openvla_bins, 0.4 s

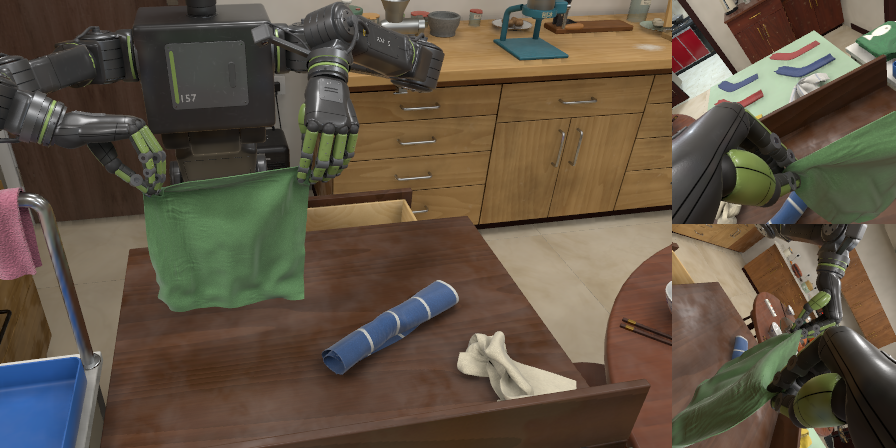R -258 -55 841, 46 80 38, 81 -56 21, 0, tips 13 42 124, 22 50 125, 3 50 126, -13 47 121, -27 49 109. L -42 -74 879, -21 91 37, -20 -41 89, 0, tips 14 -38 125, 22 -49 125, 4 -48 126, -13 -47 122, -28 -49 109. Base. Camera 1496, 1 -84 -54

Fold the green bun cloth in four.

127 142 139 128 128 128 1 128 128 128 128 128 128 128 128 128 128 128 128 128 128 128 128 141 138 133 130 128 0 128 128 128 128 128 128 128 128 128 128 128 128 128 128 128 128 128 128
